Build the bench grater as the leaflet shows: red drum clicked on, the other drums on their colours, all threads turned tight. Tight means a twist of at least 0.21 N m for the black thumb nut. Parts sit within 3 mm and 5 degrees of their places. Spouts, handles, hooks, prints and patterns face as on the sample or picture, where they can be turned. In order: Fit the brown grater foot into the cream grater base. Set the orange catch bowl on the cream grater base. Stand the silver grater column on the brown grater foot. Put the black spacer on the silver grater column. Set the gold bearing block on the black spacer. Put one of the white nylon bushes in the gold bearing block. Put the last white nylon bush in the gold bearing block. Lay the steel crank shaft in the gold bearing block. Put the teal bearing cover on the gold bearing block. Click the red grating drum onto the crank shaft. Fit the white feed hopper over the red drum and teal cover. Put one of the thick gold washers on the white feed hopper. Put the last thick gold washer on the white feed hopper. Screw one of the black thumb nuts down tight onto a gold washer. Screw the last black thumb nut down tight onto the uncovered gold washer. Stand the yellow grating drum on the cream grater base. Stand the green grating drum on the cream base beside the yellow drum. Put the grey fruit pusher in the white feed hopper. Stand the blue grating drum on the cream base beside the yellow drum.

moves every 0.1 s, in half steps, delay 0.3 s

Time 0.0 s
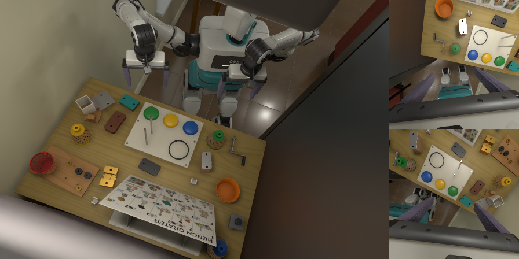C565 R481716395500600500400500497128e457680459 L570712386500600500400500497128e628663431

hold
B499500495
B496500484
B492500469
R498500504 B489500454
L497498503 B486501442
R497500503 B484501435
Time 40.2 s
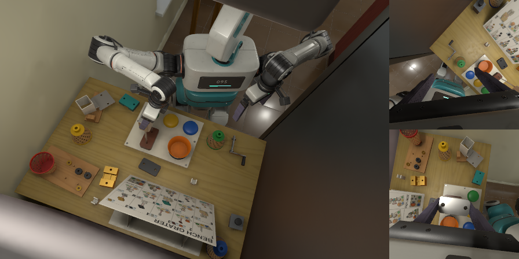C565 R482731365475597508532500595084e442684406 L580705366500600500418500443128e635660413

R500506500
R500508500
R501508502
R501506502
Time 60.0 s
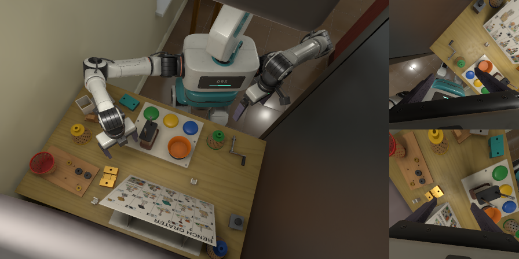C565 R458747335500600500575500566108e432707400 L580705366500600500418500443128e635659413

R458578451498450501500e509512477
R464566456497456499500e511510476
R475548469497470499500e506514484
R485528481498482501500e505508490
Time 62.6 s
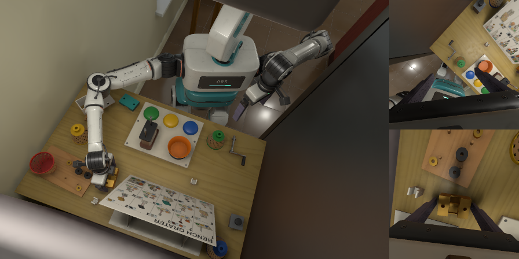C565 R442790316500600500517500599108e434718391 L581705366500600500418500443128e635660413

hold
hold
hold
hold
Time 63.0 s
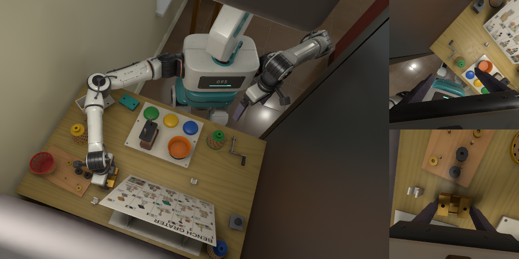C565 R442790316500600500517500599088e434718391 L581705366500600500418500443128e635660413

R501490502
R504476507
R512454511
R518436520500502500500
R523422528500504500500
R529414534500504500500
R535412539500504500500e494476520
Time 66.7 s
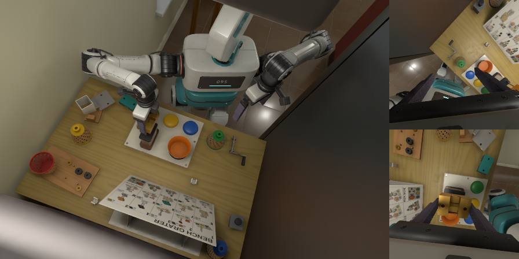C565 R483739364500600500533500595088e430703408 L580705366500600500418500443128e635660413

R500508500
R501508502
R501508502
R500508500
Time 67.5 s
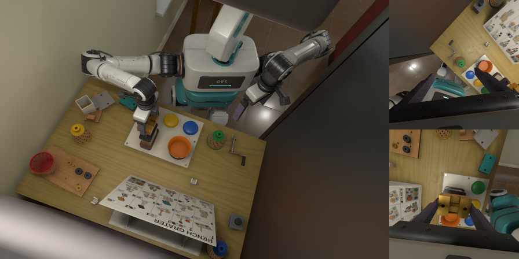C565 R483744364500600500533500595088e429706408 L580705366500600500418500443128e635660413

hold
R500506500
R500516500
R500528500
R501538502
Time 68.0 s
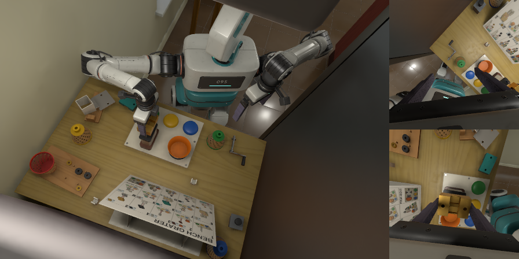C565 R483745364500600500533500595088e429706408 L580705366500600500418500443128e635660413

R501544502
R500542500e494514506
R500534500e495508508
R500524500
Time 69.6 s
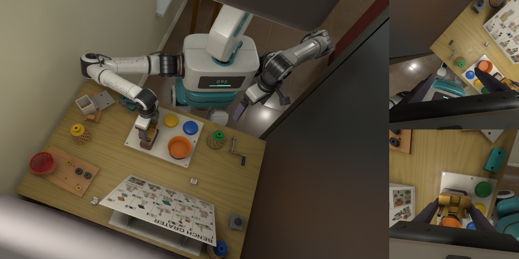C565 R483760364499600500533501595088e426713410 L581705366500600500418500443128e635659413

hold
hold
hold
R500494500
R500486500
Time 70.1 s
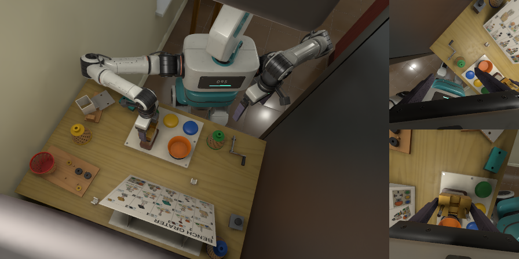C565 R483761364500600500533500595097e426713410 L581705366500600500418500443128e635659413

R500472500
R500458500
R499442498
R499430498
R496430493501504502500
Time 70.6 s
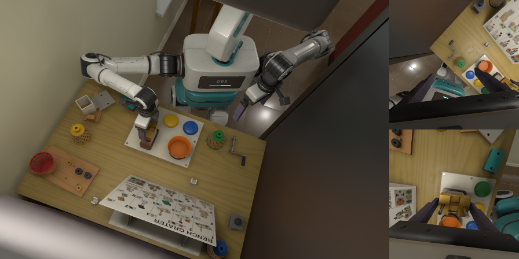C565 R482757364500600500533500595097e427712410 L580705366500600500418500443128e635659413

R490440485499510503460
R477456465498522501460e511474495
R463472447497534499460e509480496
R451486432496544501500
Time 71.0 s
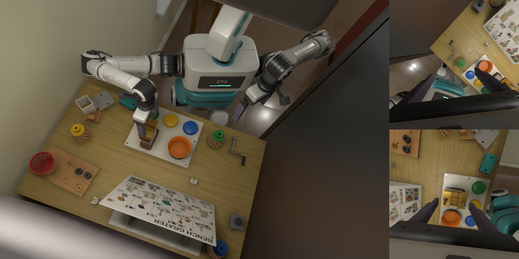C565 R482743364499600500534500594097e429705408 L581705366500600500418500443128e635659413

R444496417494552502500
R440504412492556503500
R439508411492556503500
R437514410491556501460
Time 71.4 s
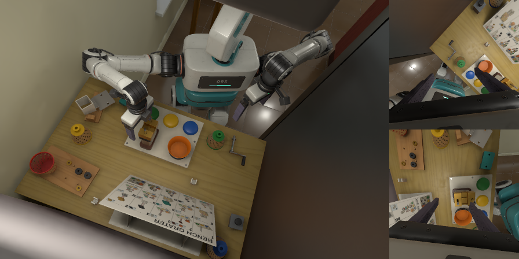C565 R475736353499600498555502583097e432701406 L580705366500600500418500443128e635660413

R437518410491558501500e519488474
R438520409491558501500
R438520409490556499500
R438522409490556499500
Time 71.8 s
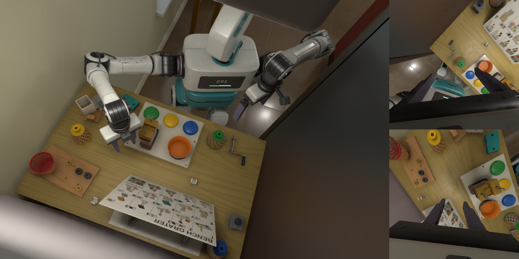C565 R461737334498600495585505553057e435699400 L581705366500600500418500443128e635659413

R437524410490556499500
R439524411492556498500
R443526416491552497500
R452540426492544498500
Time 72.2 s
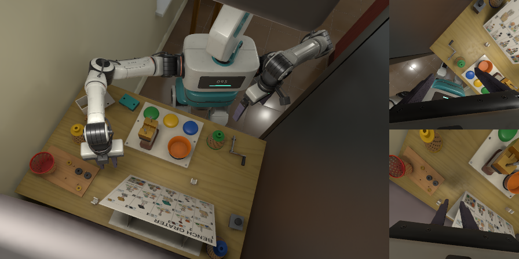C565 R448741314496600491599505511036e441697391 L580705366500600500418500443128e635659413

R459556441493536500500
R473578458493524500500
R483592473496514501500
R488594486498508501500
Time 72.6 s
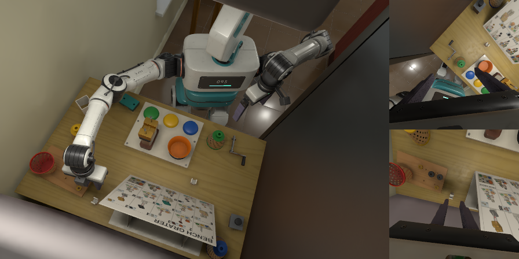C565 R436748297495599488596502473036e454701376 L581705366500600500418500443128e635659413

R495584492498506501500
R497560495
R498538497
R499518498
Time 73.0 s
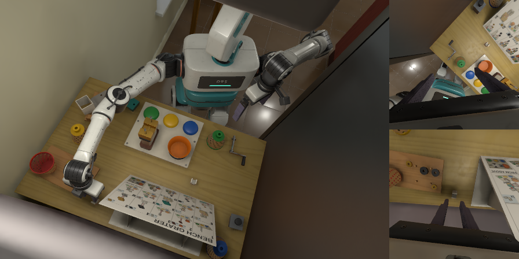C565 R431766290493599487592501460036e454710372 L580705366500600500418500443128e635659413

R500506500
hold
R500500500
hold
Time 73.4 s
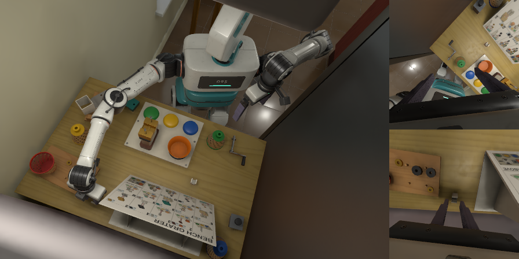C565 R431776290493599486591501459036e452713372 L581705366500600500418500443128e635659413

hold
R500504500499502498500
R498508501
R498516501
R500524500
R500530500500502500500
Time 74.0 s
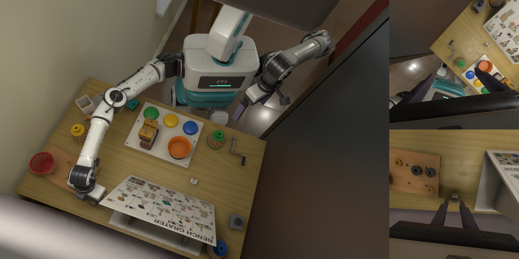C565 R431776290493599486591500458036e451714373 L581705366500600500418500443128e635659413

R500528500
R500518500
R500510500
hold
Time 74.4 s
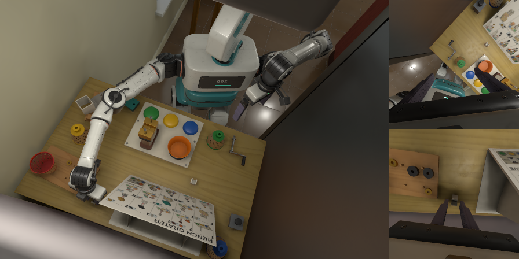C565 R431781290493599486590500457036e450715373 L581705366500600500418500443128e635659413

R500502500
R500500500500500500474
R500500500
hold
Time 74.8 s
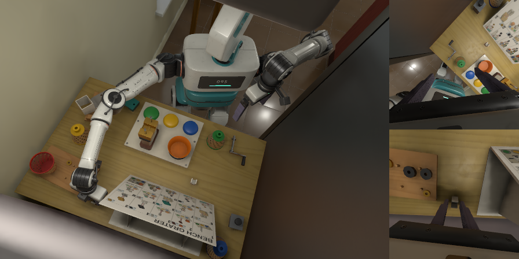C565 R430784290493599486590500457036e450717373 L581705366500600500418500443128e635659413

hold
hold
hold
hold
hold
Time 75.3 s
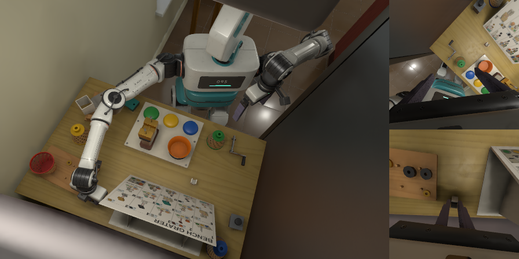C565 R430784290493599486590500457020e450717373 L581705366500600500418500443128e635659413

R500488500
R500472500
R502446499e512474497
R501424502e517464496
R502408503
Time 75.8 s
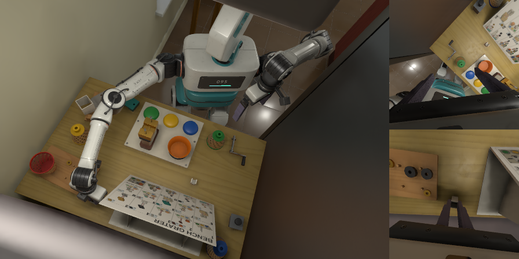C565 R430782290493599486590500457020e450716373 L580705366500600500418500443128e635659413

R503400505
R508398509
R513402516500498500500
R520414527
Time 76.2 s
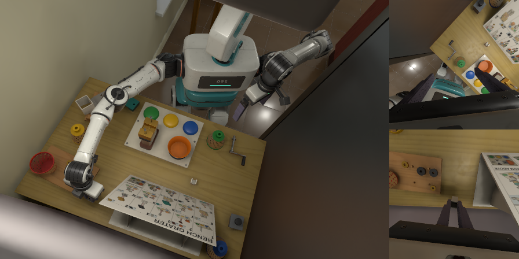C565 R431765290494599485590500457020e453710372 L581705366500600500418500443128e635659413

R530430542502498499500
R539450556
R549464564502498499500
R555472574502496499500
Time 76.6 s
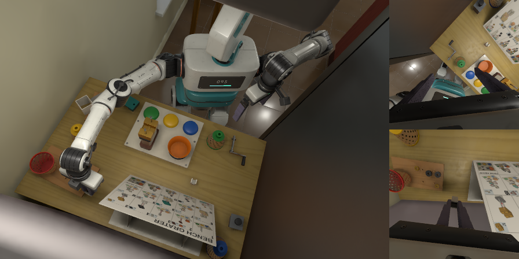C565 R435744295494599485591500458020e456701374 L581705366500600500418500443128e635659413

R562476581502496499500e454490568
R565476584502496499500e461494561
R566474586503496498500e471498550
R567474585502496496500e476500544
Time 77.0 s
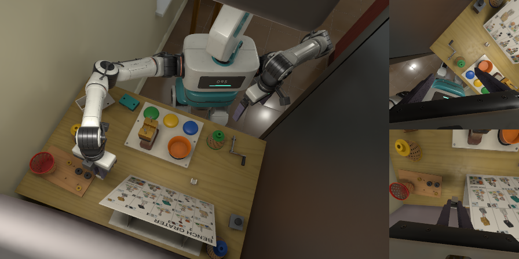C565 R445736310493599485592500460020e444695388 L580705366500600500418500443128e635659413

R565476584503496498500
R565476584503496498500
R565474584502496499500
R565478584502496499500
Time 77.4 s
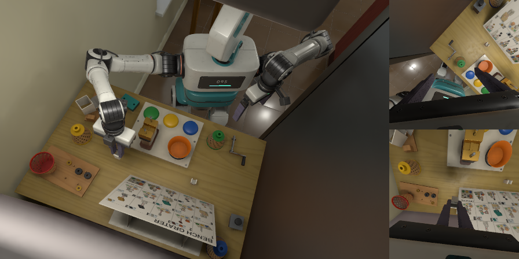C565 R460731328494599484593500463020e437694401 L581705366500600500418500443128e635659413

R566482583
R563494578503496498500
R556508571
R544530557503498498500
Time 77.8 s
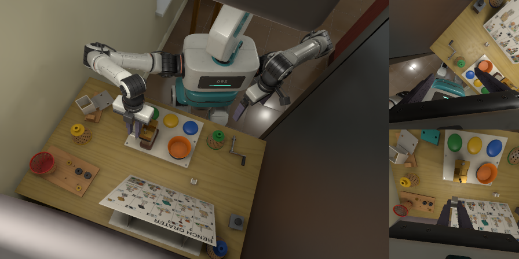C565 R473725347494599484594500465020e434694407 L581705366500600500418500443128e635659413

R533552540
R521564525
R509564511501498497500
R504550502
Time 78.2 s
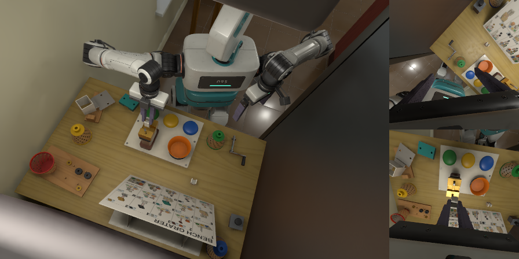C565 R484729361494599484594501467020e433695410 L581705366500600500418500443128e635659413

R500532500
R500518500
R500510500
hold
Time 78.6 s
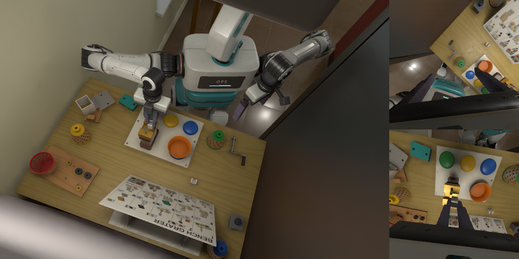C565 R486742363495599485595500468020e430701411 L580705366500600500418500443128e635659413

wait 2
R500500500
R502502499
R502506499501500502500
R502508499
R502510499
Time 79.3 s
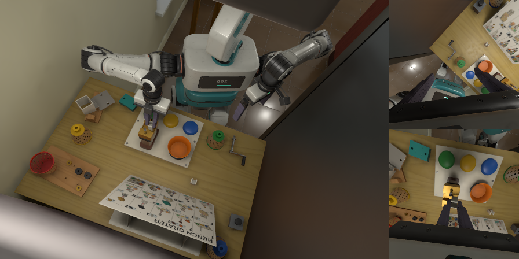C565 R486744363495599485595500468020e429703411 L581705366500600500418500443128e635659413

R500510500
R498510501
R500512500
R500512500
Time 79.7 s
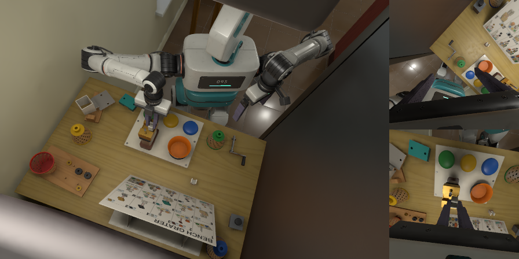C565 R486745363495599485595500468020e429703410 L581705366500600500418500443128e635659413

R500510500
R500510500
R500510500
R500510500
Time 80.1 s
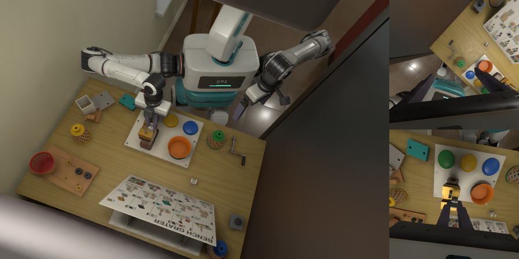C565 R486748363495599485595500468020e429704410 L581705366500600500418500443128e635659413

R500512500
R500510500
R500508500
R500506500
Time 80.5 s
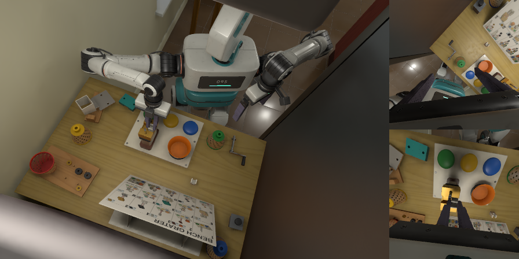C565 R486750363495599485595500468020e428705410 L581705366500600500418500443128e635659413

hold
hold
R500500500500500500510
hold
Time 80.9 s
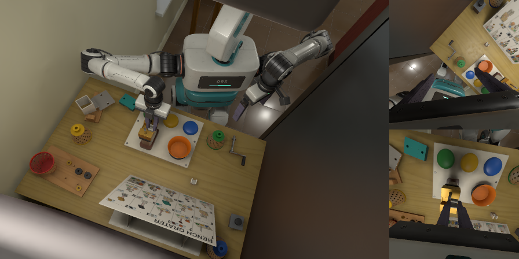C565 R486752363495599485595500468020e428706410 L581705366500600500418500443128e635659413

hold
hold
hold
hold
R500494500
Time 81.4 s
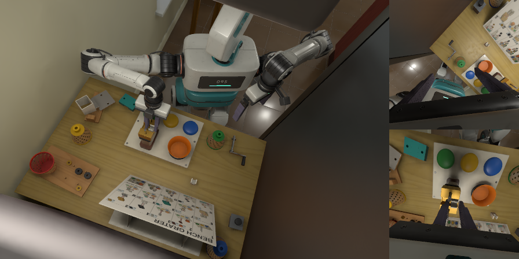C565 R486752363495599485595500468030e428706410 L581705366500600500418500443128e635659413

R500488500
R500480500
R500470500
R502462499
R505456497
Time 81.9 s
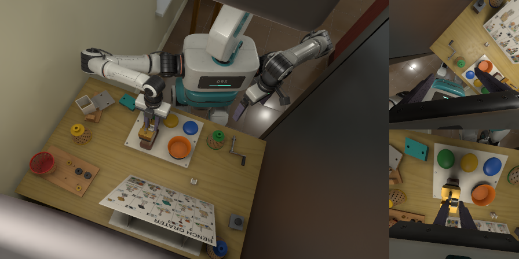C565 R486750363495599485595500468030e428706410 L581705366500600500418500443128e635659413

R515458486
R524468475502500499511e527456483
R540490462504500499500
R550508453504500499500
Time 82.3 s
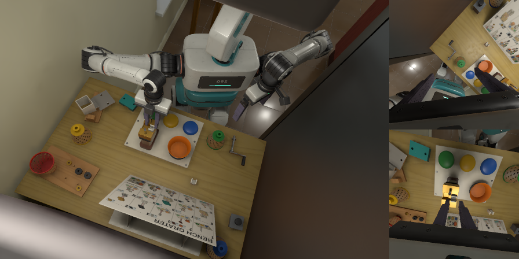C565 R487741362495599485595500468030e430702410 L580705366500600500418500443128e635659413

R557530444503500498500
R560544442503498498500
R562552441503498498500
R562556441503498498500e553488442
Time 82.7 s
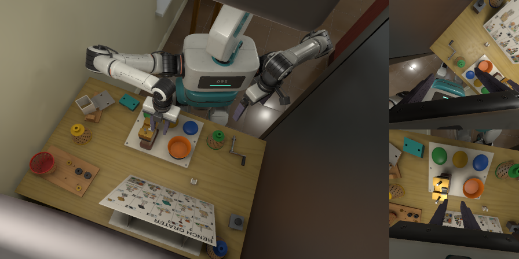C565 R497740353495599489595501468041e438692403 L581705366500600500418500443128e635659413

R561558439503500498500e556494442
R561558439502500496500e558502438
R563558440504498495500
R563556440505498497500
